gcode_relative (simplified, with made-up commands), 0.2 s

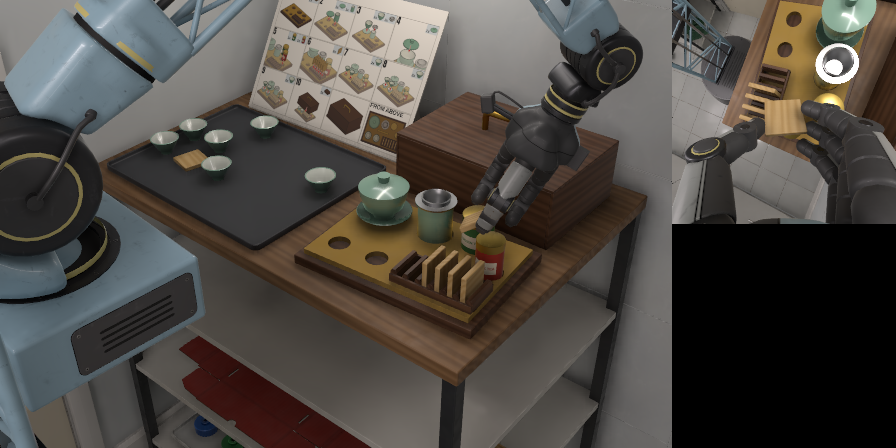R 683 -117 145, -31 31 -90, 90 40 -17, 52, tips 0 -36 176, 30 30 177, 0 39 178, -30 30 177. Base. Camera -197 -745 838, 56 62 -56, 73 -68 -3

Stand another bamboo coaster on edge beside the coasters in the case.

G91 G1 X-7.1 Y5.8 Z3.0 A-7.6 B-0.7 C-0.1 S36.7
